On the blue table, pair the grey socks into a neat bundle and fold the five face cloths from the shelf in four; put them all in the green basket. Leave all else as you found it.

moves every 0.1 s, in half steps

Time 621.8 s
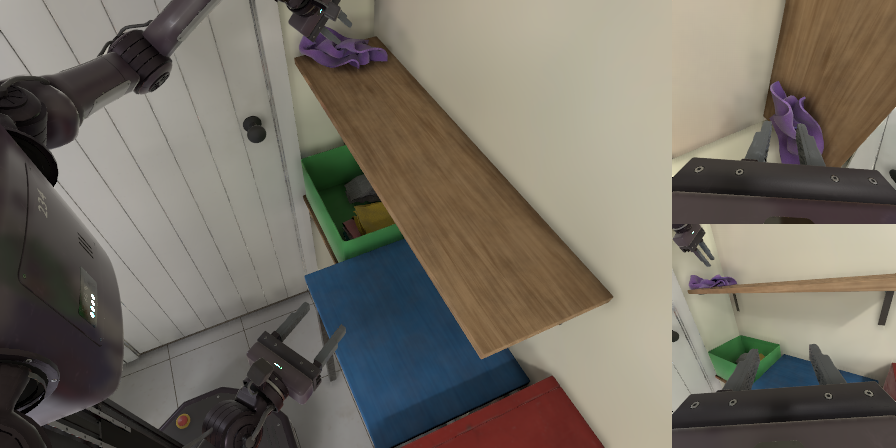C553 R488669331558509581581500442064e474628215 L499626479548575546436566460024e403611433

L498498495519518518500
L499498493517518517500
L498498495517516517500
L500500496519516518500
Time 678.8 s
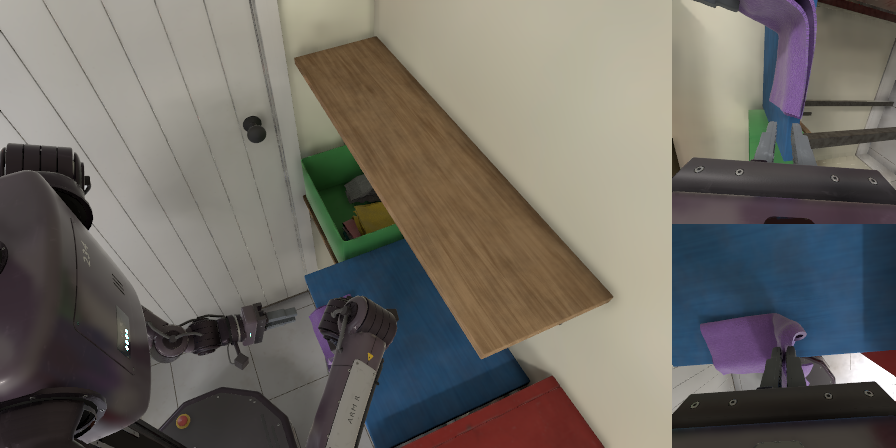C553 R502732340513598515533510406006e481665256 L464745369589527535475596490018e348681371

R507510477502500501500e506490474
R506510479502500501500e503494477
R504512478501500503500
R504514478
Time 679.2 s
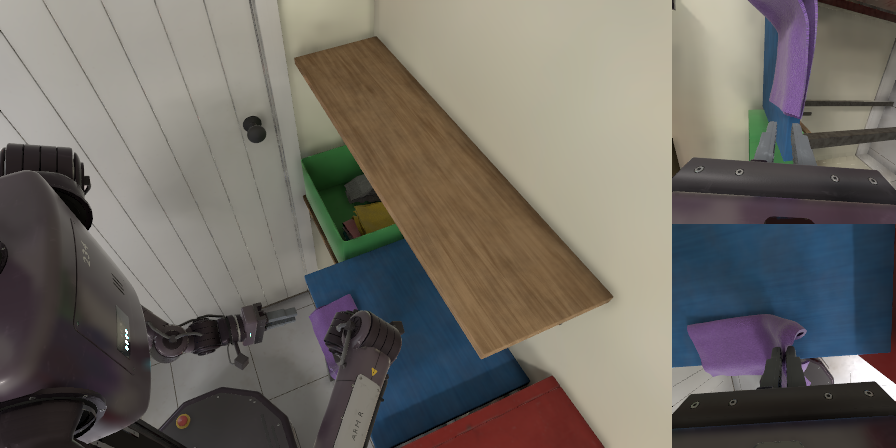C553 R503735335512598516533512406006e482663251 L464745369589527535475596490018e348681371

R506514479499500502500
R506516479499500502500
R506518481499500502500
R503518482499500502500
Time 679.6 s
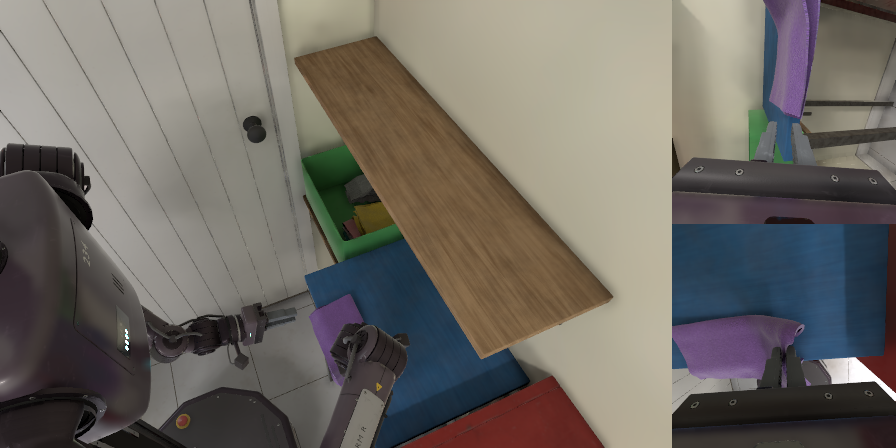C553 R505738331510598516533512406006e481664248 L464745369589527535475596490018e348681371

R503518482499500502500
R504520484499500502500
R503520486499500502500
R501518487499500502500
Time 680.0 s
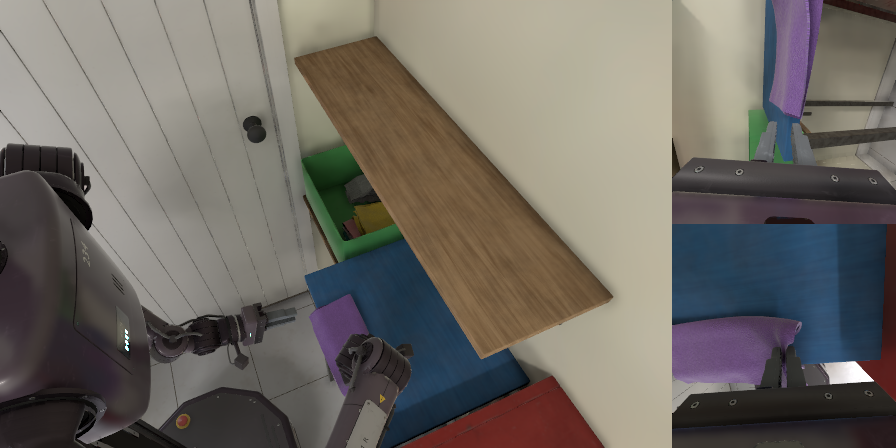C553 R506743328508598515533512406006e480664246 L464745369589527535475596490018e348681371

R500518489499500502500
R501514492499500502500
R500508496
R499502497
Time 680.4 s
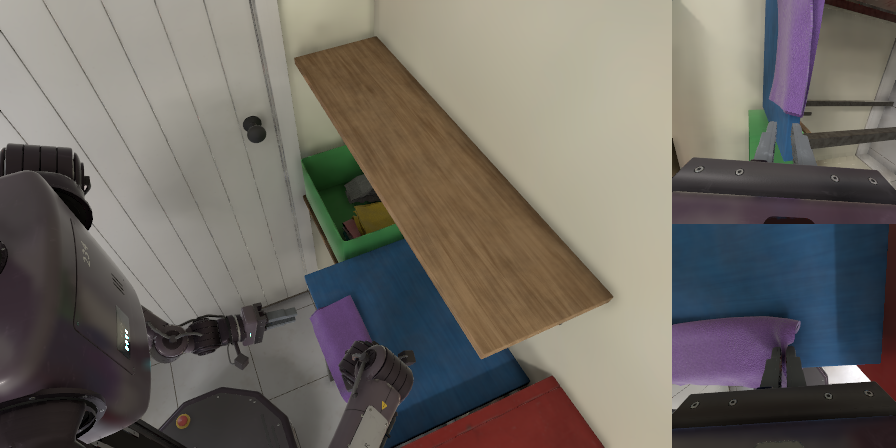C553 R507746326507599515533512406006e480664245 L464745369589527535475596490018e348681371

hold
hold
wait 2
R499496497499500502540
R500494496499500502540
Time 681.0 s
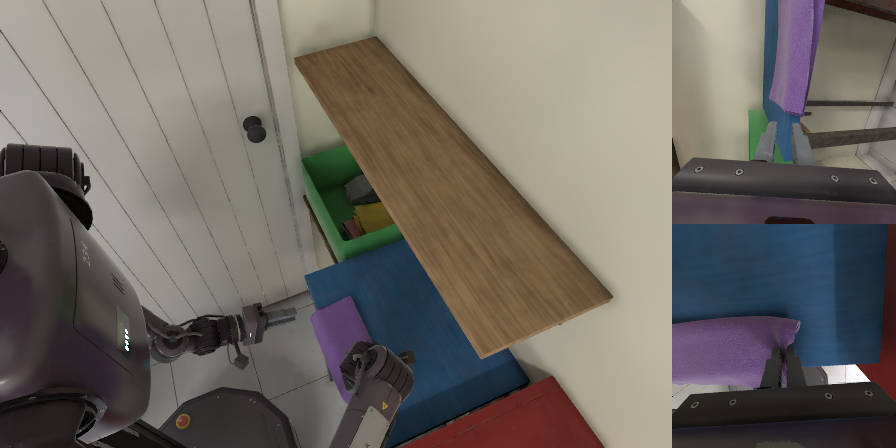C553 R507746325506599514533512406006e480664245 L464745369589527535475596490018e348681371

R502492494497500501540
R501490492497500503540
R501486492497500503540
R501486492497500503535
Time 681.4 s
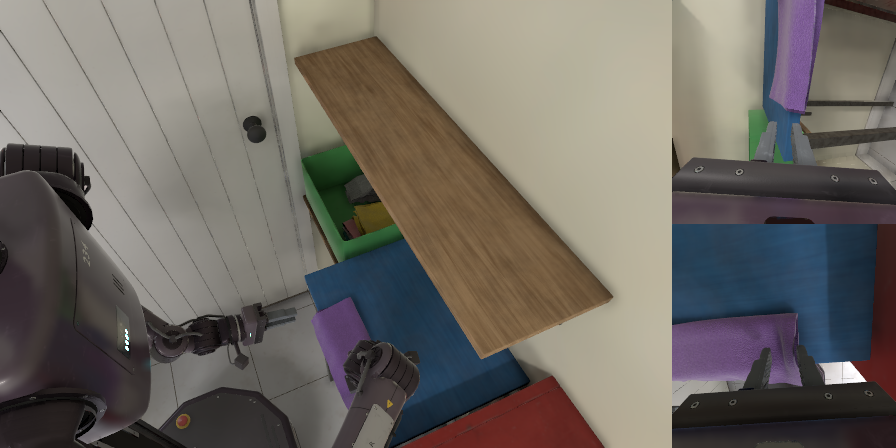C553 R508744324505599512533510406039e481664246 L464745369589527535475596490018e348681371

R500486494
R500488496499500504500
R500488494497498503500
R501488496
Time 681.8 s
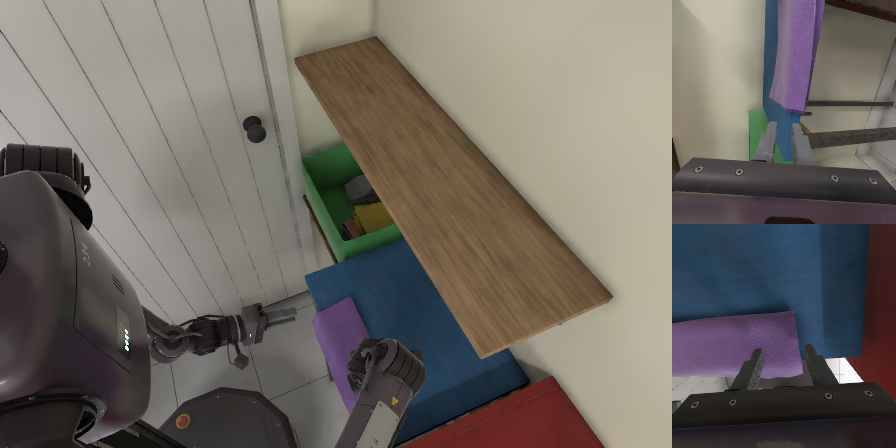C553 R508741323502599510533509406053e482662246 L464745369589527535475596490018e348681371

R499490497e509490504
R497492497499500502500e510488502
Re507492503
hold
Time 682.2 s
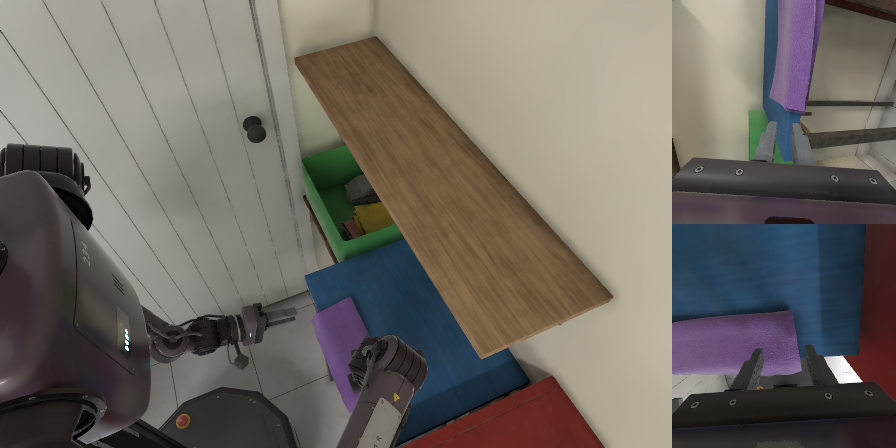C553 R508740322502599510533509406053e483661246 L464745369589527535475596490018e348681371

hold
hold
R497504501502500501505
R497508501505498504500
R497514503508498507500
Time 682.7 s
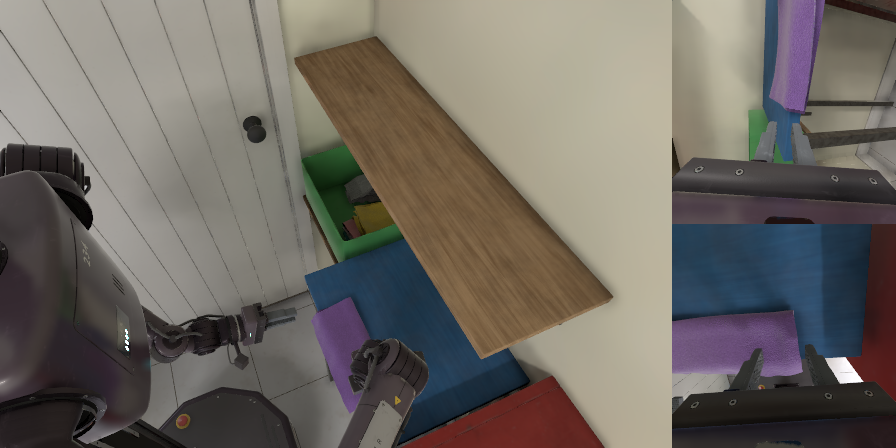C553 R508742323499599512534512407057e483661246 L464745369589527535475596490018e348681371

R497518503510498508500
R497522503507498505500
R497520503504498501500
R497518503
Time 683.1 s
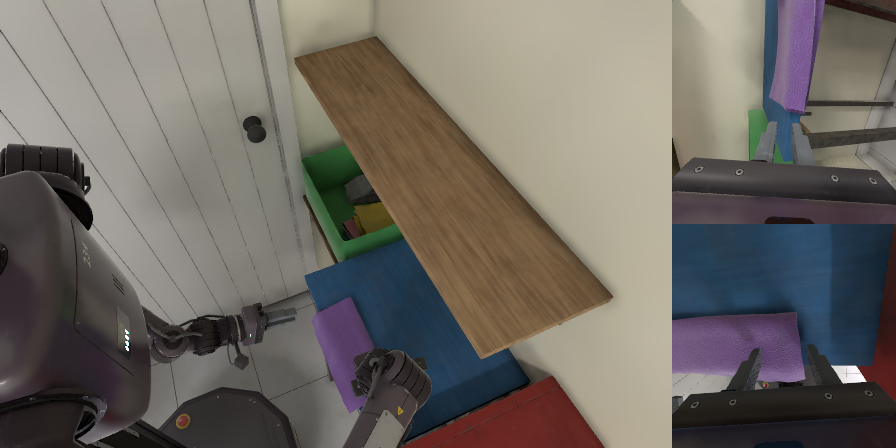C553 R508747323496599516535517408058e482662245 L464745369589527535475596490018e348681371

R497516503
R497512501
R497508501
hold
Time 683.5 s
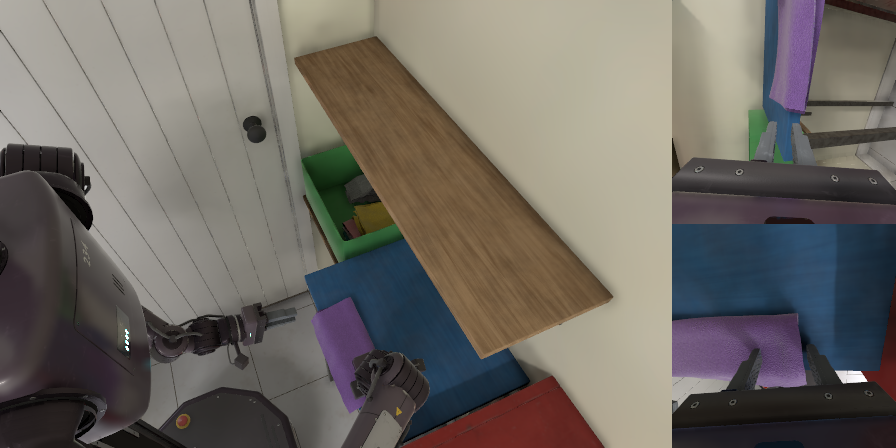C553 R507749324496599516535517408058e481663246 L464745369589527535475596490018e348681371

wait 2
R498500499
R498502499
R498504499
R497504501
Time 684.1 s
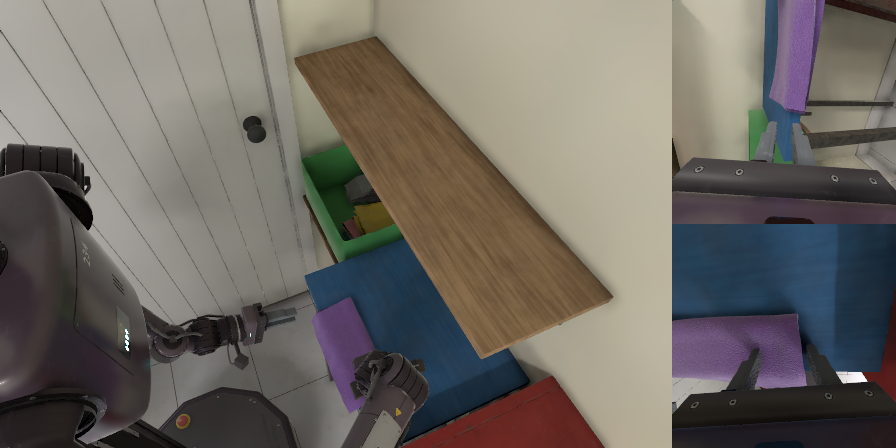C553 R507750324496599516535517408058e481663246 L464745369589527535475596490018e348681371

R497504501
hold
hold
R497504501
hold
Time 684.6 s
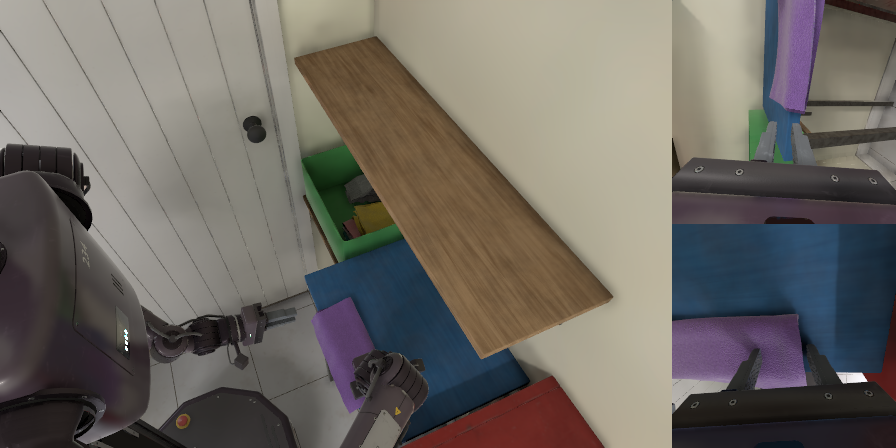C553 R507750324496599516535516408058e481664247 L464745369589527535475596490018e348681371

hold
R497504501502500501460
R497504501502500501460
R497504501502500501460
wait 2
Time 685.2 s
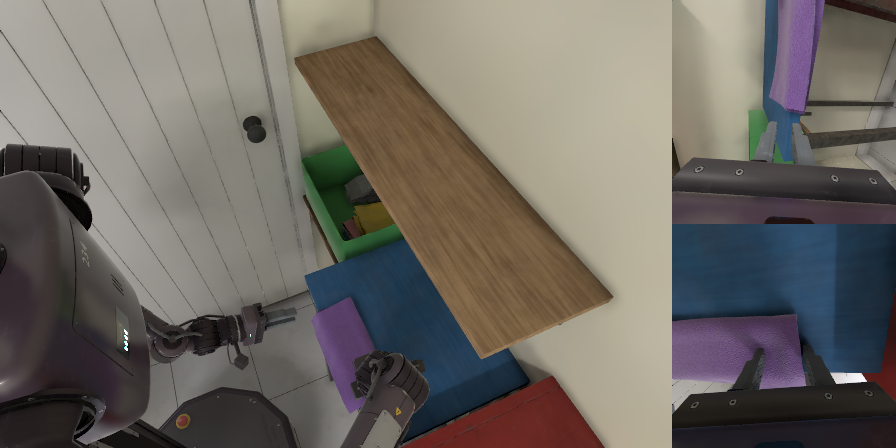C553 R508751323496599516535516408041e481664247 L464745369589527535475596490018e348681371

R497502503503500499460
R497500503502500501490
R498502499500500500490
R498504499500500500491
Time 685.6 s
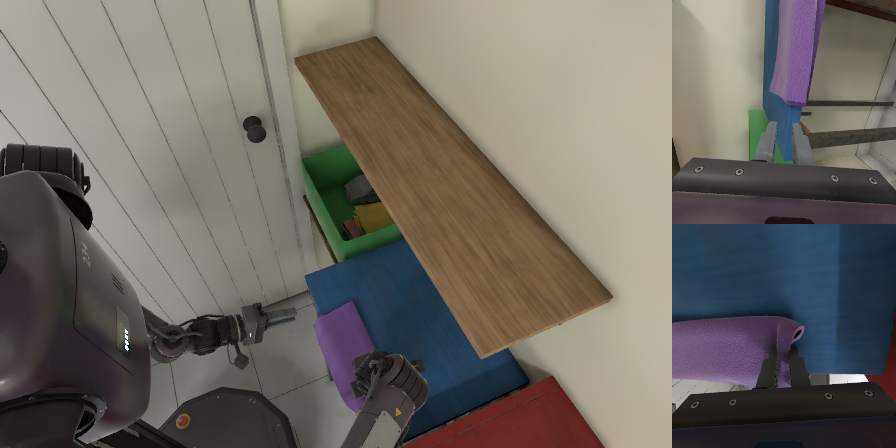C553 R507751324496598517535517408017e481664247 L464745369589527535475596490018e348681371

R498506499500500500494
R497504501500500500490
R497504501500500500490
R497506497498500499494
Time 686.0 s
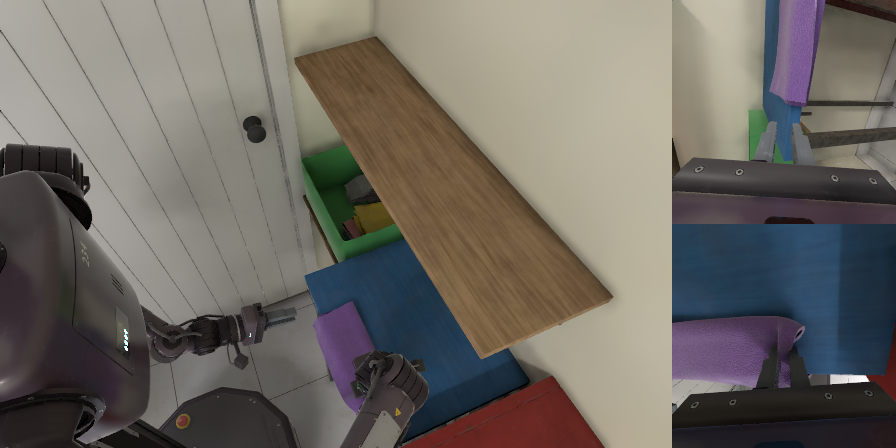C553 R507751324496598517535518408012e481664247 L464745369589527535475596490018e348681371

R497506497498500499494
R497506497498500499494
R497508497
hold
R497506497
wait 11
R497508497
hold
hold
R497496501499500497500
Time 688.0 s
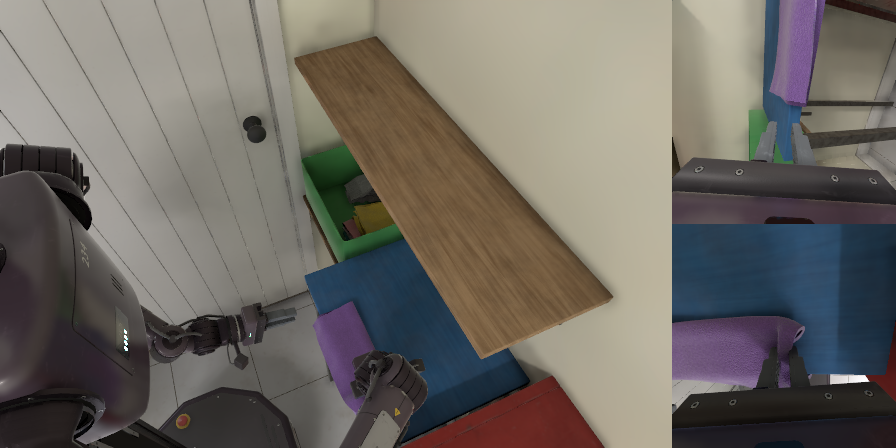C553 R507751324496598517535517408011e481664247 L464745369589527535475596490018e348681371

R495488502
R493480506500502496500
R492472510499502493500
R490466513499502491500
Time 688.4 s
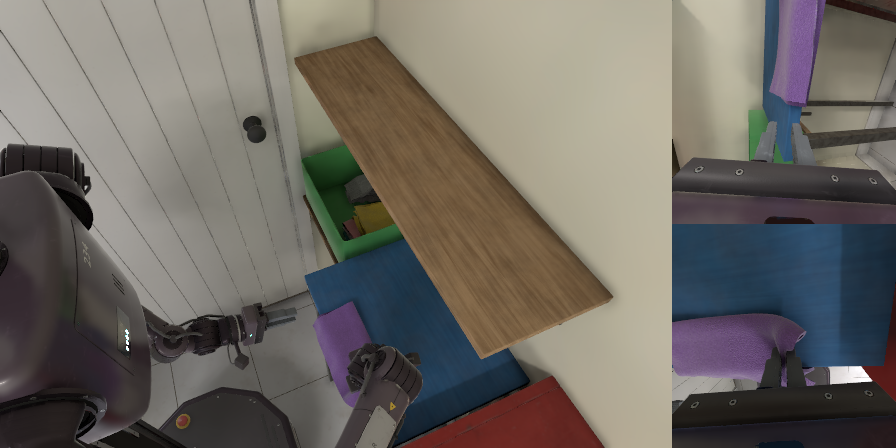C553 R506746326500599517534516407006e481664246 L464745369589527535475596490018e348681371

R491466516499500491500
R491468516499500493490
R490470520500502494500
R487472523500500494500
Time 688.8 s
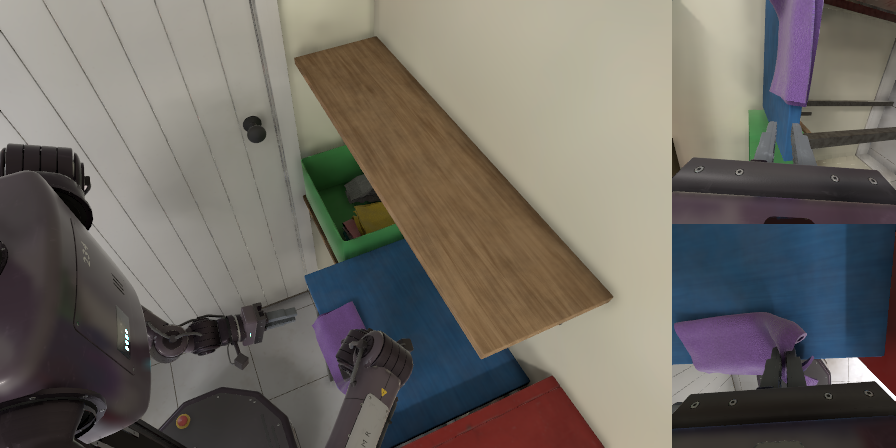C553 R504739330506598516534514407006e482663247 L464745369589527535475596490018e348681371

R486474524500500494500
R487474527500500496500
R486474529500500496500
R485476531499500493500
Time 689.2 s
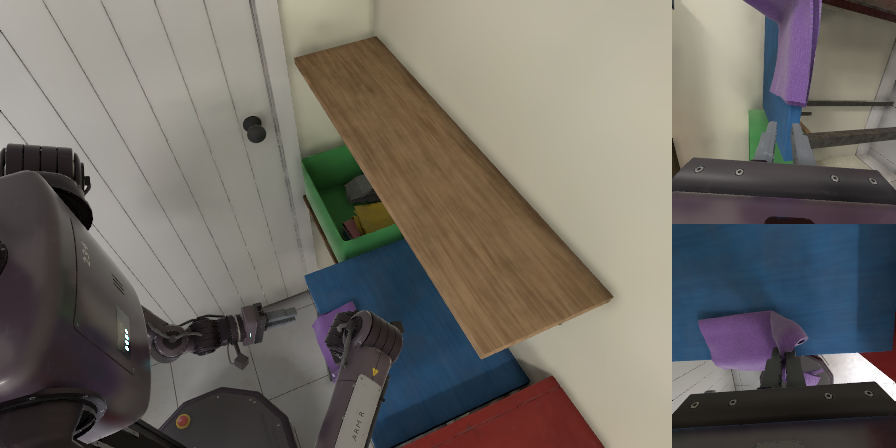C553 R502734337510598517535512407005e482663251 L464745369589527535475596490018e348681371

R485482531499502493500
R484488530500502496500
R484492528500500496500
R486496529500500496500
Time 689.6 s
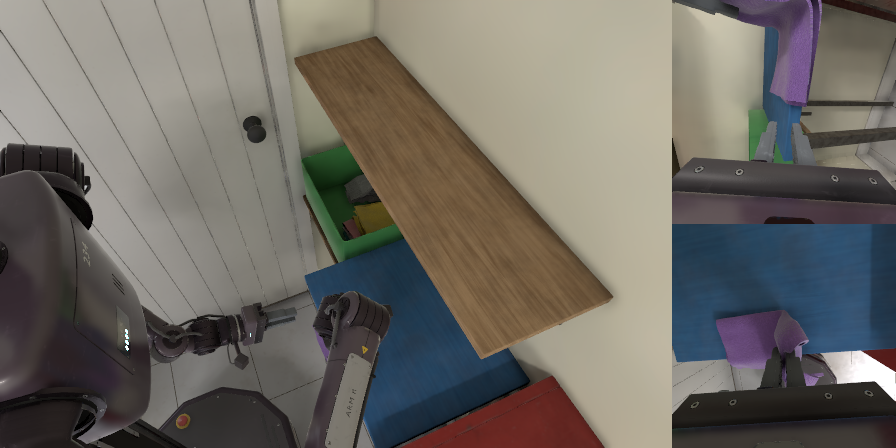C553 R499731343513598516535510407005e483663258 L464745369589527535475596490018e348681371

R485500531500500496500
R485504531497500497500
R484506530497500497500
R484508528
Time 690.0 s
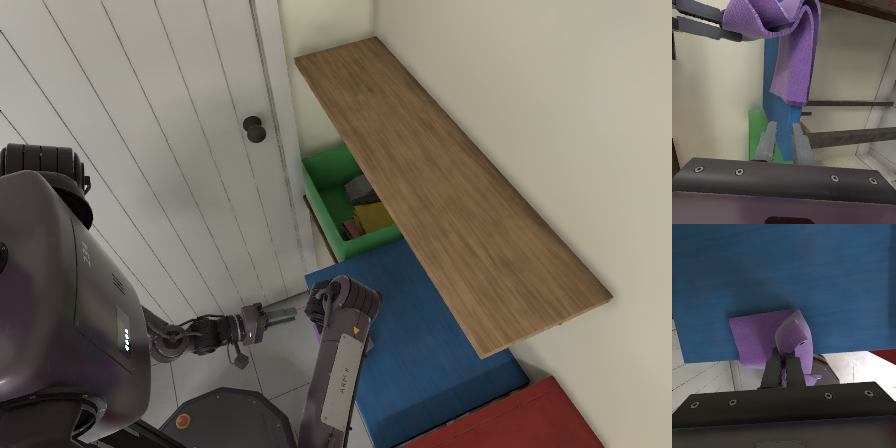C553 R496733351516598515535508407005e482664265 L464745369589527535475596490018e348681371

R486510524499500497500
R491510518
R493506512
hold
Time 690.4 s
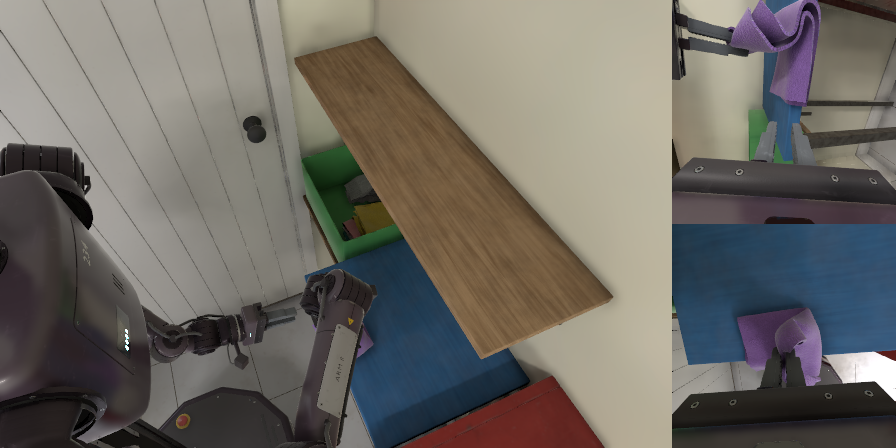C553 R494735355517598514535508407005e481665270 L464745369589527535475596490018e348681371

hold
R499500497
hold
R499500497498500499500
hold
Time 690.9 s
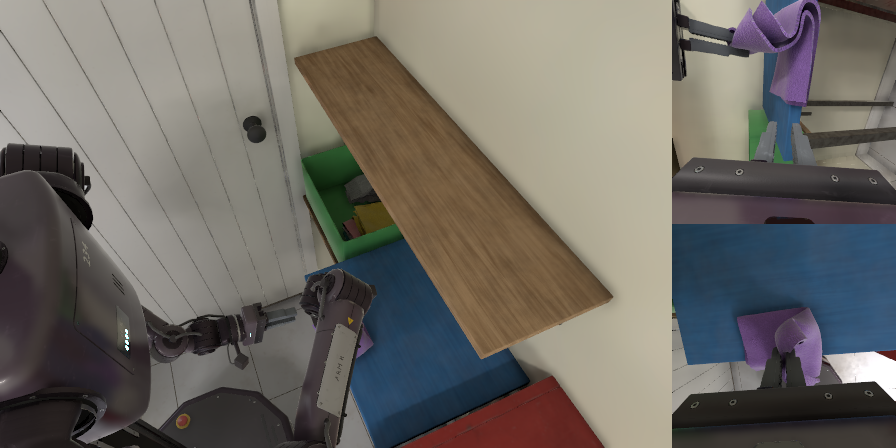C553 R494735354517598514535507407005e480665270 L464745369589527535475596490018e348681371

R497500503
R495502507
R494504510498500499500
R491506516496500499500
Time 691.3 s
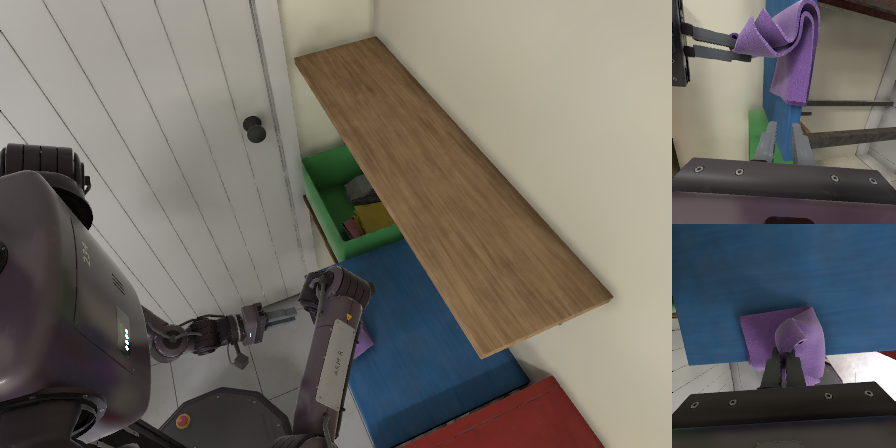C553 R493736356517598513535506407005e480665272 L464745369589527535475596490018e348681371

R491508518494500498500
R491510518
R491510516497500497500
R490510513497500497500e496494526
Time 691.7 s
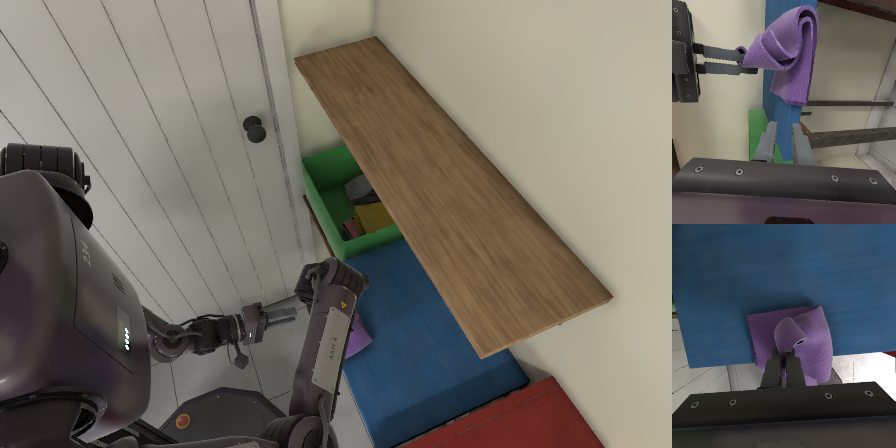C553 R491738361518598510535503406005e478664278 L464745369589527535475596490018e348681371

R491512516496500499500e498492527
R493512517496500499500
R492512514494500498500
R492512514
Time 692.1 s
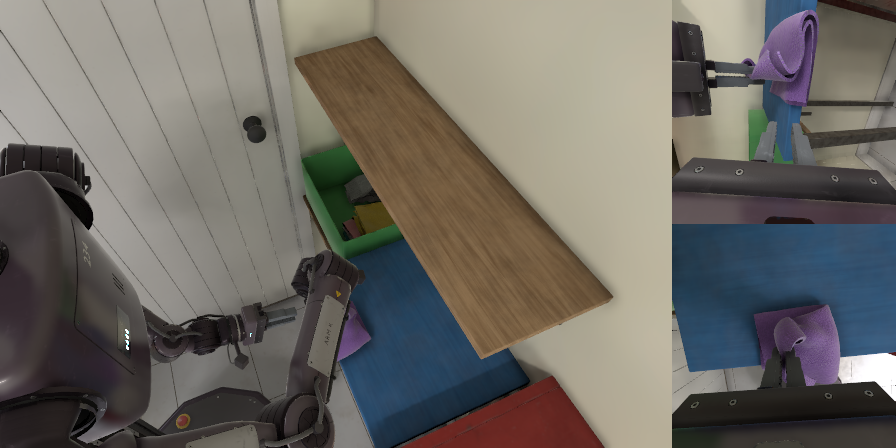C553 R490741364519598506535499406005e477663284 L464745369589527535475596490018e348681371

R493514512497500497500
R492512510496500499500
R495510507496500499500
R496506505
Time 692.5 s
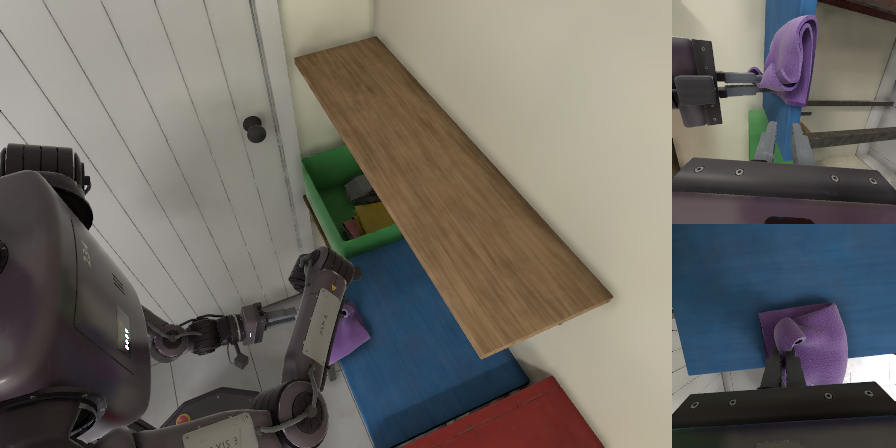C553 R489744367521598504535497406005e475663289 L464745369589527535475596490018e348681371

R497502501
R498500499
hold
hold
R497498501498500499540
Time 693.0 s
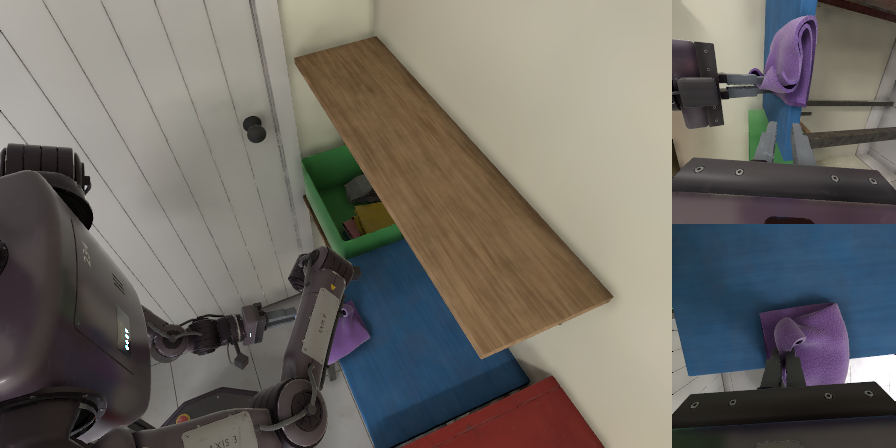C553 R489745367521598504535497406005e474663289 L464745369589527535475596490018e348681371

R496498505500500500540
R495496507500500500540
R496496505500500500540
R495496507500500500540
